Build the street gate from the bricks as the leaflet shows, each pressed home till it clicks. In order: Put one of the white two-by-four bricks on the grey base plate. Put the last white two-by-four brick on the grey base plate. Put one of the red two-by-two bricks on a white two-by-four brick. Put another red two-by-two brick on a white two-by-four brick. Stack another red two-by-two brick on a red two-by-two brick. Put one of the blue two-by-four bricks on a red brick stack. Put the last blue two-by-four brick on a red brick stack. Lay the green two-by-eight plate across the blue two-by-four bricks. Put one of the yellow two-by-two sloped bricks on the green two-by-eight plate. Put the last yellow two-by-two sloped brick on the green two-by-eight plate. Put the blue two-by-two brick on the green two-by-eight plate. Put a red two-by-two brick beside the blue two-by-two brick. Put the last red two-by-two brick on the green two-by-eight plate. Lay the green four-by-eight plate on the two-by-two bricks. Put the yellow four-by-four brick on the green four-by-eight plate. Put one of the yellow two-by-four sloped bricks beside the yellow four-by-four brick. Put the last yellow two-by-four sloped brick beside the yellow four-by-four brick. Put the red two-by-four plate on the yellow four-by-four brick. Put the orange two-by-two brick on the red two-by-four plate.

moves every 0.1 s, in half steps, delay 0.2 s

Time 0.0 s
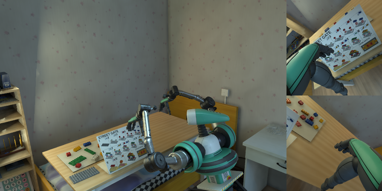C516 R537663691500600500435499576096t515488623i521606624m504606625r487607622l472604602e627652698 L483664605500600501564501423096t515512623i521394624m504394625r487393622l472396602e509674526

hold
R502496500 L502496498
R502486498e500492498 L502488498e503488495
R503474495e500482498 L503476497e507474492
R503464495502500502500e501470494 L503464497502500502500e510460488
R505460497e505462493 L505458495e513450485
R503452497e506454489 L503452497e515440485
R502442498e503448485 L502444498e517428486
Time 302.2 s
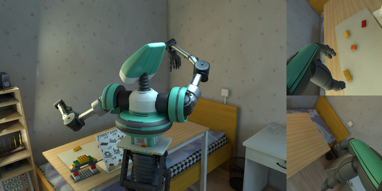C516 R550573685500600500536500593096t515488623i521606624m504606625r487607622l472604602e586563598 L356675675499600499443499418075t515498625i523408626m506408626r490460566l478460559e384636588

L526498519500506500500 B501503513
L521498516 B501502511
L515500509501502498500 B501501509
L512498507501502498500e498494503 B501502506
L511498506500502500500 B500501504
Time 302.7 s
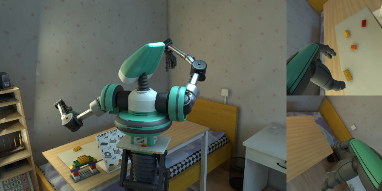C516 R544573688500600500532500595096t515488623i521606624m504606625r487607622l472604602e583563603 L356675675499600499443498418075t515498625i523408626m506408626r490460566l478460559e382636587

L505500504
hold
hold
hold
hold
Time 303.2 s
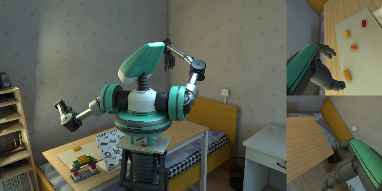C516 R543573688500600500531500595096t515488623i521606624m504606625r487607622l472604602e583563604 L356675675499600499443499418075t515498625i523408626m506408626r490460566l478460559e381635586

hold
R500500500 L500502500
R500508500e500508500 L500508500e506518505
R500520500e500520500 L500520500e511538509
R502536501e502536501 L500534500e514556511
R502546501e503546503 L500546500e512562510
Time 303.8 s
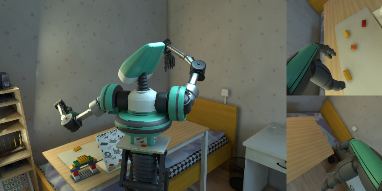C516 R543576688500600500531500595096t515488623i521606624m504606625r487607622l472604602e583565604 L356678675499600499443499418075t515498625i523408626m506408626r490460566l478460559e382639587

R502556501e506552502 L500554500e514566511
R500552500e506550502 L500550500e511562509
R500546500e503546503 L500544500e509556508
R500540500e502544504 L500540500e505550507
R500542500e502544504 L501542498e506552505
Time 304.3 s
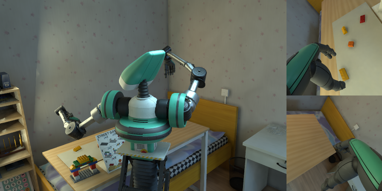C516 R543588688500600500531500595096t515488623i521606624m504606625r487607622l472604602e584577604 L356690675499600499443499418075t515498625i523408626m506408626r490460566l478460559e385654590

R500544500e503546505 L500544500e505552507
R500546500e503546505 L502544501e507552508
R502542501e503544505 L500542500e507550508
R503540500e503542505 L500540500e505550507
R501542498e503546505 L500542500e507552508
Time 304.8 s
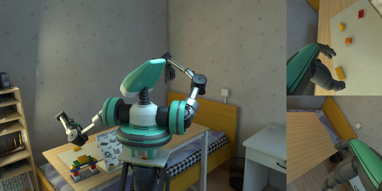C516 R543600689500600500531500595096t515488623i521606624m504606625r487607622l472604602e585588606 L356702675499600499443499418075t515498625i523408626m506408626r490460566l478460559e387667591

R500548497e507550508 L500546500e507554508
R500546500e507548508 L500546500e508554509
R500542500e505546507 L500542500e508552509
R498536499e504542508 L500538500e508552509
R500526497e501540508 L500530500e505548509
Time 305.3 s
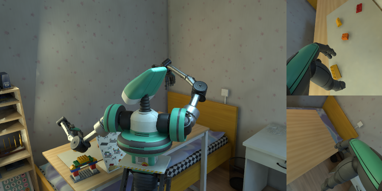C516 R543611689500600500531500595096t515488623i521606624m504606625r487607622l472604602e587600607 L356713675499600499443499418075t515498625i523408626m506408626r490460566l478460559e388680593

R500512497 L500516500e504532508
R500502497 Le503516505
hold
hold
L501502498
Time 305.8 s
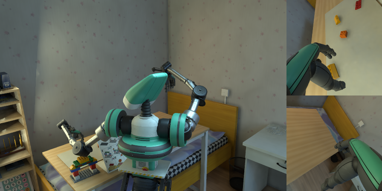C516 R543613688500600500531499595096t515488623i521606624m504606625r487607622l472604602e587605608 L356716675499600499443499418075t515498625i523408626m506408626r490460566l478460559e389687595

hold
hold
Le490486487
Le477470474
Le471460469
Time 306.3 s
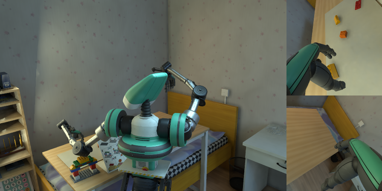C516 R543614688500600500531500595096t515488623i521606624m504606625r487607622l472604602e587605608 L356716675499600499443499418075t515498625i523408626m506408626r490460566l478460559e389686594

L500502497e473460470
Le475458474
Le475454477
Le478456482
hold
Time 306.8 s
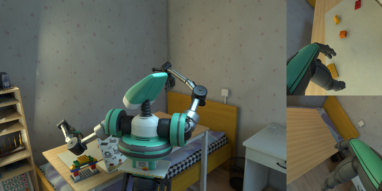C516 R543614688500600500531500595096t515488623i521606624m504606625r487607622l472604602e587605608 L356716675499600499443499418075t515498625i523408626m506408626r490460566l478460559e382676587

hold
hold
L493510515
L486522533
L477534554501498498500
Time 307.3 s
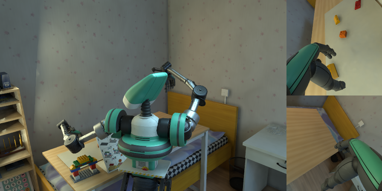C516 R543614688500600500531500595096t515488623i521606624m504606625r487607622l472604602e587605608 L355717677499600499443499418075t515498625i523408626m506408626r490460566l478460559e381672587

L473544565
L473548565501498498500
L476550555
L484550536
L493548518503498500500
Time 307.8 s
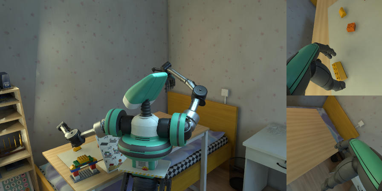C516 R543614688500600500531500595096t515488623i521606624m504606625r487607622l472604602e587605608 L349727689500600499444499417075t515498625i523408626m506408626r490460566l478460559e381669605

L501542506e507508516
L502534501
L500518500
hold
hold
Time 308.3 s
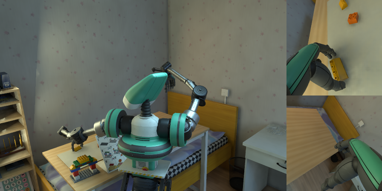C516 R543614688500600500531500595096t515488623i521606624m504606625r487607622l472604602e587605608 L347736692500600500445500417075t515498625i523408626m506408626r490460566l478460559e383670611

L500500500
hold
hold
Lt500495500i500504500m500505500
Lt500490500i500510500m500511500
Lt500489500i500510500m500511500
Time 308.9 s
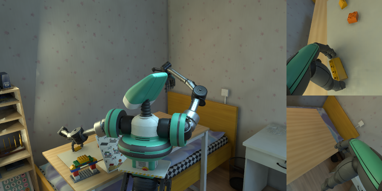C516 R543614688500600500531500595096t515488623i521606624m504606625r487607622l472604602e587605608 L347736692500600500445500417073t515497625i523409626m506409626r490460566l478460559e383670611

Lt500496500i500501500m500501500
Lt500486499i500503500m500504499r500500498l501500499
Lt501474496i499510499m500510497r500500497l501500497
Lt502470495i499515499m500515497
Lm500515497r500500497
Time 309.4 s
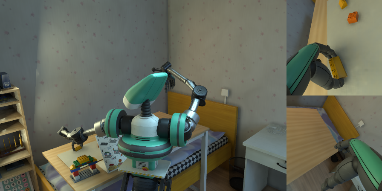C516 R543614688500600500531500595096t515488623i521606624m504606625r487607622l472604602e587605608 L347736692500600500445500417059t515488624i523415626m506415625r490460564l479460557e383670611

Lt502469494i499518498m500519496r500500497l500500498
Ll500500498
Li499517498m500517497r500500497l500500498
Lt502470494i499515498m499516497l500499498
Lt502472495i499514499m499515497r500499497l500499498
R500498500 Lt502474496i499513499m499514498l500499498
R500488497e498488496 L500490500t502475496i499512499m500513498r500499498l500499498e506502499
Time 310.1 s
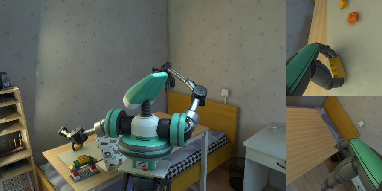C516 R543614688500600500531500595096t515488623i521606624m504606625r487607622l472604602e587605608 L347736692500600500445500417058t515489625i524417625m506416625r490460559l479460553e383670611

R498472496e497472495 L500474500t501476497e510496503
R498454496e493456492 L499454502m500512497r499499499e513482503
R498444496e488450493 L500442500502500501500t501477496e510472500
R500448497e491450492 L500446497t501476496r499499499e510468500
R500448500e492450494 L500448500t501475496r500499499e507462503
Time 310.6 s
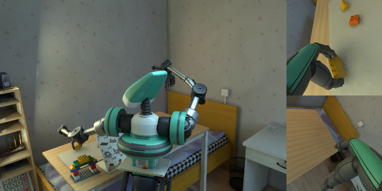C516 R543607688500600500531500595096t515488623i521606624m504606625r487607622l472604602e585598607 L347730692500600500445501416058t516490625i524417626m506417625r490458557l478458551e385668612

R503458503e495454493 L500456500t501473496i499513499m500513498e508460506
R503458503e497456495 L502456501e508460506
R502460501e497456495 L502456501e509460508
R500462500e498456496 L500458500e510458510
R502474501e503464497 L498472499e511462512
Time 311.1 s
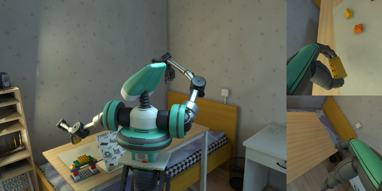C516 R543595688500600500531500595096t515488623i521606624m504606625r487607622l472604602e583586605 L347718692500600501445501417058t515490625i524417626m506416625r490457556l478458551e387658613

R500488503e504480498 Le510480510
hold
hold
R502498501 L499496502499500502500
hold
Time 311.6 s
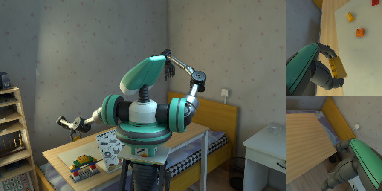C516 R543591688500600500531500595096t515488623i521606624m504606625r487607622l472604602e584581605 L347714692500600500445501417058t515490625i524417626m506416625r490457556l478458551e388653615

hold
L499496486500496500500
L498494465500490500500t502474496
L493490435500482500500
R500498497 L489484412500474500500
